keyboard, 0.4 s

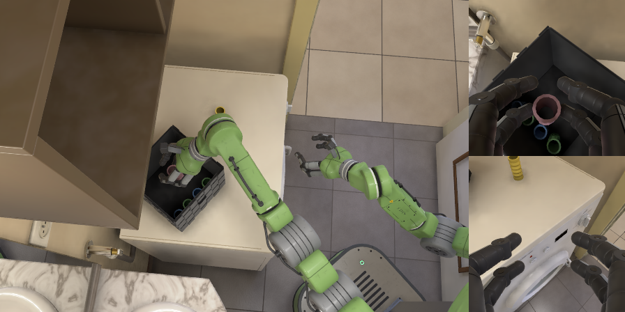R 214 1289 424, -55 64 55, 71 0 71, 55, tips 18 -36 147, 18 35 147, -18 36 147, -18 -36 146. L -181 1168 331, -58 81 -11, -3 11 99, 21, tips 18 19 146, 18 -18 147, -18 -20 147, -18 20 147. Camera 2234, -1 95 30, 100 1 0

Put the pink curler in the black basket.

L> a14 f64 s1 x1 middle 0 1 -1 ring 0 -1 -1
